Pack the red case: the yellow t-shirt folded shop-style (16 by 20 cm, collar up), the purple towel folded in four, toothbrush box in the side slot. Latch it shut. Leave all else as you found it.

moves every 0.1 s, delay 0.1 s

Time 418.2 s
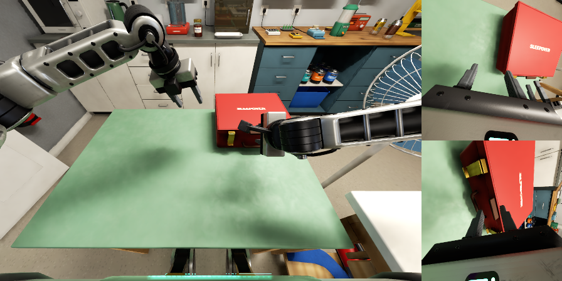C549 R541587334499571571500429571036e609526284 L481566346526592529597475493059e404533295 E500549

R504501508 L476497485502499504500
R502502508 L476498485502499504500
R500503508 L475499485503499503500
R500504507e497498503 L476500484503499502500
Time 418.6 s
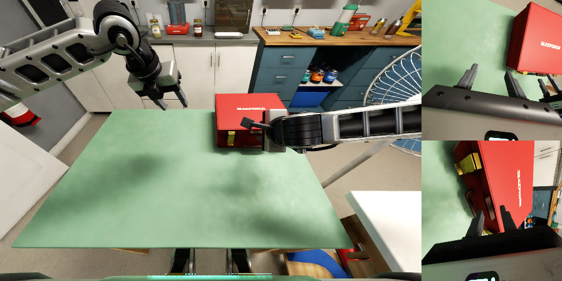C549 R542588337500571570500430571036e609526284 L470565340520592533598481493059e395532289 E500549

R500505506 L479501485502499501500
R500506506 L482500487502500501500
R500506504 L486500489501500501500
R500503503 L490500492501500501500
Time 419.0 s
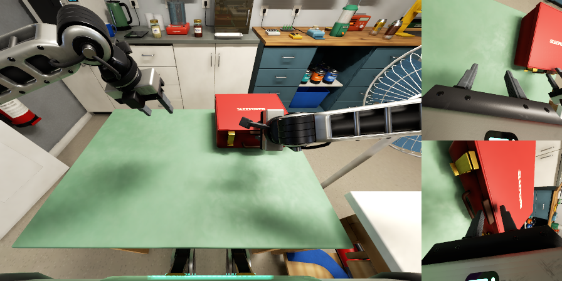C549 R542590340500571570500430571036e608527285 L462565334518591536598483494059e389533282 E500549

R500502502 L495501496500500501500
hold
L500500500
hold
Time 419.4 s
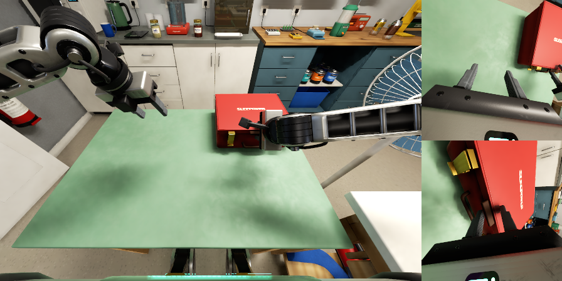C549 R542591341500571570500430571036e608527285 L459566332517591537598484494059e387533280 E500549

hold
R500499500
R500498500
R500498500
R500498500
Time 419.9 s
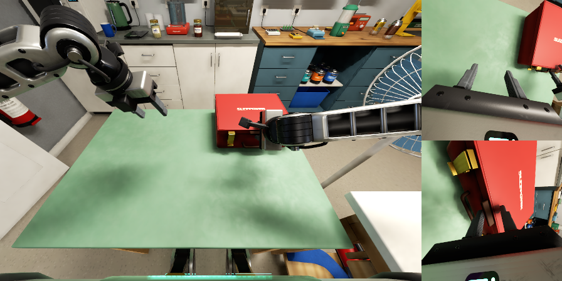C549 R542591341500571570500430571036e608527285 L459565332517591537598484494059e387533280 E500549

R500497500
R500496500
R500496500
R500496500
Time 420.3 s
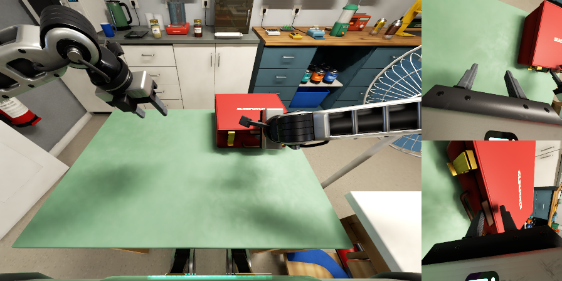C549 R542589341500571570500430571036e608526285 L459565332517591537598484494059e387533280 E500549

R500496501
R500496501501501499500
R500496501
R499497500
